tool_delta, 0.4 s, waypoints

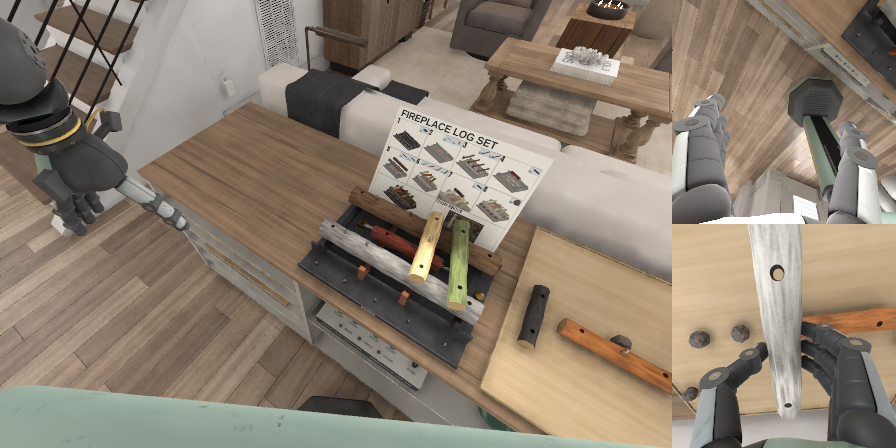R 695 611 102, 0 100 1, -79 -1 61, 32, tips 0 -25 144, 23 25 146, 0 24 147, -23 24 147. L -315 350 275, 0 100 0, 100 0 -8, 126, tips 0 76 145, 23 -74 147, 0 -74 147, -23 -74 147. Base. Camera 732, 0 80 61, 100 0 0

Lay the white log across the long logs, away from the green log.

R501502498500500500485t500530486i500482494m500482494r500482494 L500497501500500500500 B528547500
